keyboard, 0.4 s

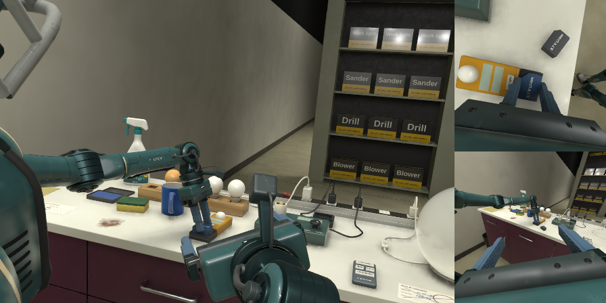R 21 206 500, -22 11 97, 93 -28 24, 110. L -36 426 1082, 31 94 -14, -40 0 -91, 37. Camera 1368, 1 19 98, 100 -7 0

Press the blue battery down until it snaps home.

L> r2 x37
